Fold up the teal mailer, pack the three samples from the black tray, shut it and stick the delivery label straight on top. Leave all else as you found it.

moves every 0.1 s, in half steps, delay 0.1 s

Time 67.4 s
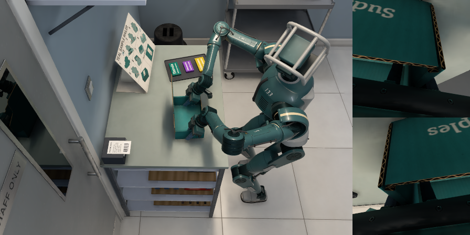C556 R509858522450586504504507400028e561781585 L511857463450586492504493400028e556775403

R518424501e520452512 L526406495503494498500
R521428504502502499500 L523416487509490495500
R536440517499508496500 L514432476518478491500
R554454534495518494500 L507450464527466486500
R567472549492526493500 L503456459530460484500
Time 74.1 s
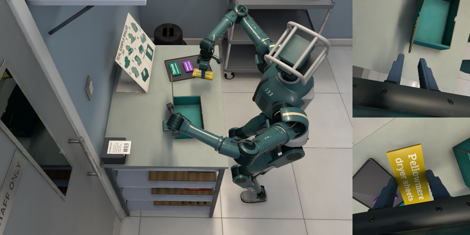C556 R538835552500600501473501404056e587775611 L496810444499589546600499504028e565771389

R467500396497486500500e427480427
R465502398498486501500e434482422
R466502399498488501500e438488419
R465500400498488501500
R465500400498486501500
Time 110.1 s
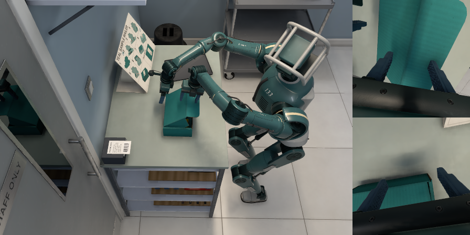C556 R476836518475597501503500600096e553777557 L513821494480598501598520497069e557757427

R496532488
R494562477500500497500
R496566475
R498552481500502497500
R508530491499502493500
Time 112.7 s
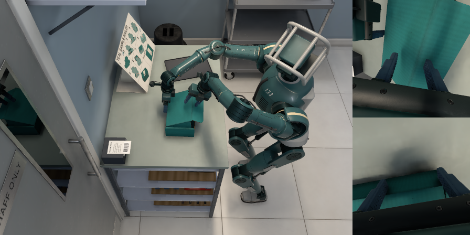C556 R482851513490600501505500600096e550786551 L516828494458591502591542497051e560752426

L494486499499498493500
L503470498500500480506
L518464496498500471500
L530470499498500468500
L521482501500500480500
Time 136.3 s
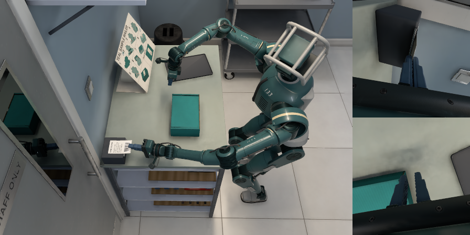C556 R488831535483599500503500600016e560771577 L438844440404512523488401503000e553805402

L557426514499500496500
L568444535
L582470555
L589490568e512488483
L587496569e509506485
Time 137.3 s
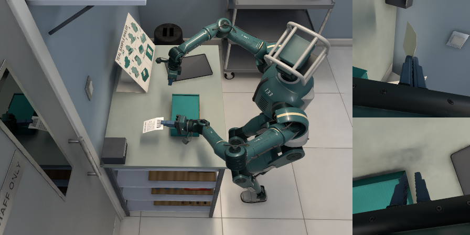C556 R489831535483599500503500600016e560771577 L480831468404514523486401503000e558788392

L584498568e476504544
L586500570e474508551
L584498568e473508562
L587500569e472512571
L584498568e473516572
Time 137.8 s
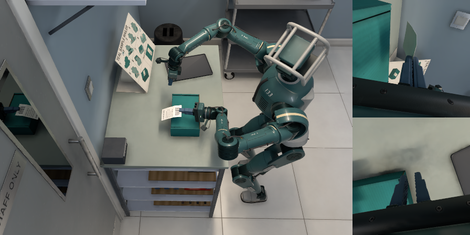C556 R489831535483599500503500600016e560771576 L503830487404514523486401504000e552789405

L587500569e476522585
L581500564e480518584
L549498540e491516556
L516500513e497508515
hold
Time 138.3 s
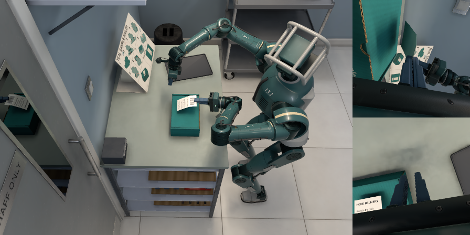C556 R489831535483599500503500600016e560771577 L522830501404514523486401504000e546795425

L499498498501502502500
hold
hold
R515506458500500497500 L497518500
R532512414501500494500 L496532498
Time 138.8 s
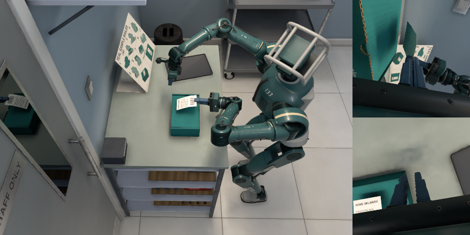C556 R489831535483599500504500600016e560771577 L522830501404513524487401503000e546794424

R537514392501500494500 L498540497499500498500
R535512396501500494500e486492440 L500538497500500497500e499516506
R538514399499500493500 L500538500500500497500
R534516407498500494500 L500536500
R524534440 L500524500499500498500
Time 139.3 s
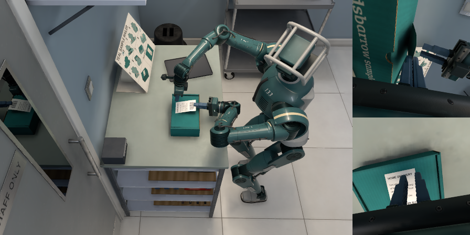C556 R500835505489599501504500600016e555770559 L521842501404515524485401503000e546801426

R515548478
R507544499
R501532502500500500500
R501526502
R500522500
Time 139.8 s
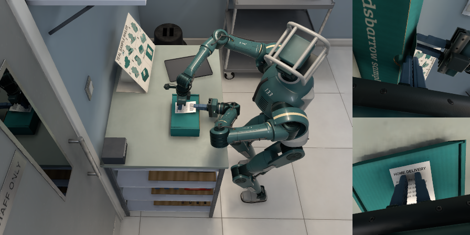C556 R502845502489599500503500600015e554774558 L521843501404516524485401504000e546801426

R500518500
L500502500500500500510
hold
hold
hold
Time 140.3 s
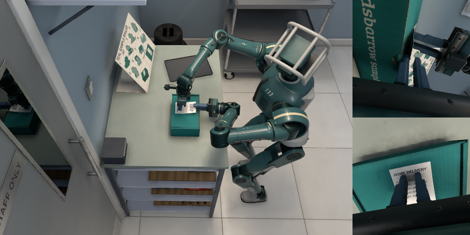C556 R502845502489599500503500600016e554774558 L521842501404515524485401503010e546801426

L503504500
L517502499
L532500498
L542498498
L537494499500500500513
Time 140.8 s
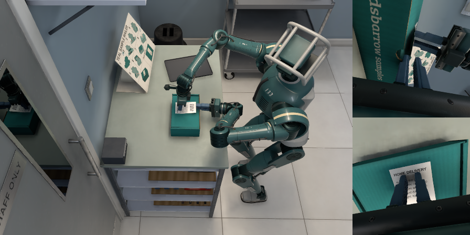C556 R502845502489599501503500600016e554774558 L527842500404515524485401504010e546803427

L534492498499500498500e500502516
L536490497499500496526e500498516
L537488499499500496500e498500514
L536486497499500496522e501500517
L532490498499500496500
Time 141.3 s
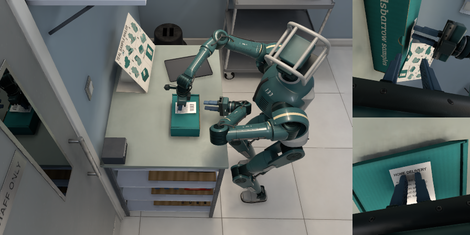C556 R502845502489599500504500600016e554774558 L538839500405518524482402505045e546803431

L532492505501502494500e497446551
R498510501 L524494501499500496500e505390580
R498492501 L509494498e508416555
R513480500 Le505476516
R544482498
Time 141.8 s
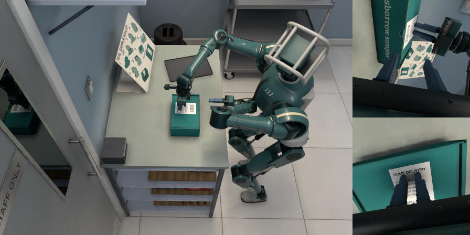C556 R503843502490599501503500600016e554773558 L542837500405521524480402505050e547789443

R560496499
R538512500
R512520499
R500524500
R498520501
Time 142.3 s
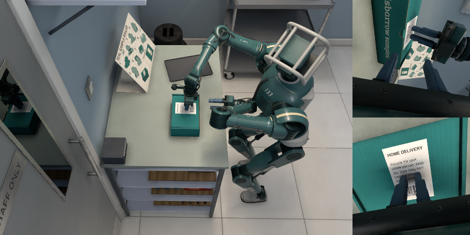C556 R511845501489599500503500600016e556771562 L542837500405521524480402505050e547788442

hold
R498508501 L499502498
R500490503
R514478502
R547480498e514470514
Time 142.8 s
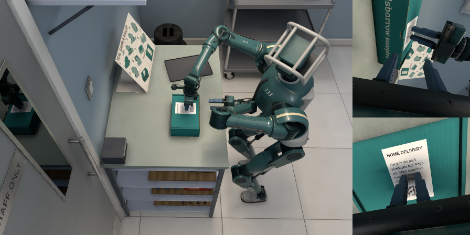C556 R511844502490599501504500600016e556771562 L542837500405521524480402505050e547789442

R563498496e514472514
R539512497
R510520500
R498524501
R500520500
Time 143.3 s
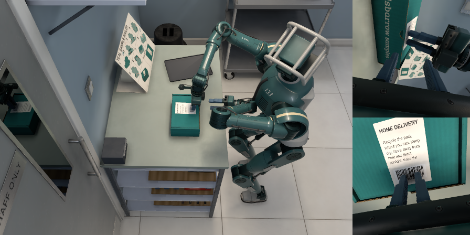C556 R520845501489599500503500600016e558767565 L542837500405521524480402505050e547788442

hold
hold
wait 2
R500484500 L496488501500500500503
R501456507500500500509 L493476501
R498446537 L494470499
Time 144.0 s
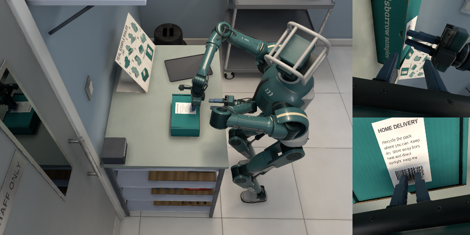C556 R520843501490599501503500600016e558765566 L542836500405521524480402505053e547787441

R500458571500500503515 L496470501
R498466591500500503500 L494472502
R498468591501500504509 L493472501500500500504
R499468590 L494472499
R499468590502500503509e546492565 L496470501
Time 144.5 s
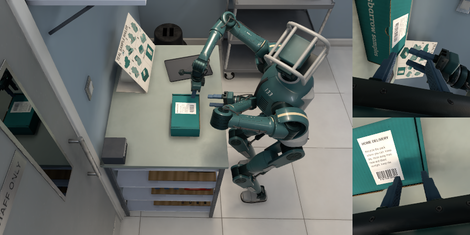C556 R520833519487599500504500600042e566763581 L540828500405521524480402505057e547783438

R499468592501500504500e549494563 L494472499e507476489
R499468590500500503509e550500560 L494472499500500500503
R500468587501500502500 L494472502
R499470582502500503500 L494474502
R500482551 L497484500
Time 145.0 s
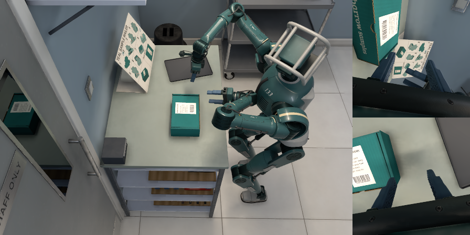C556 R520823546483599501503500600060e581763601 L539820500405521524479402505060e549776434

hold
R498500501 L499500498
R497500500500500500500
R500502500
hold
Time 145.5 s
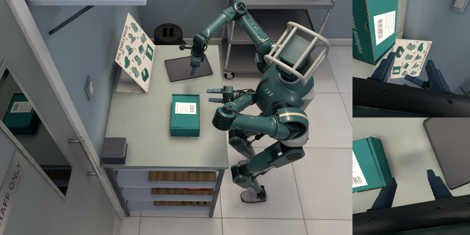C556 R520822550483598501503500600060e582763602 L539818500405521524479402505060e549776433

hold
hold
hold
hold
hold
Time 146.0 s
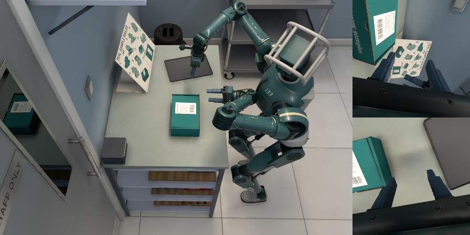C556 R520822550483598501503500600060e582763602 L539818500405521524480402505060e549776433

hold
hold
hold
hold
hold
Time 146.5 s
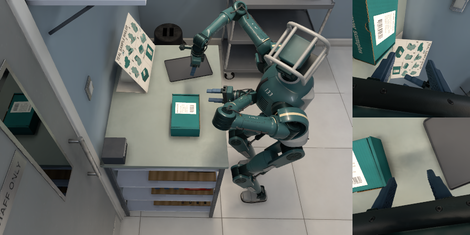C556 R520822550483598501503500600060e582763602 L539818500405521524480402505060e549776433

done
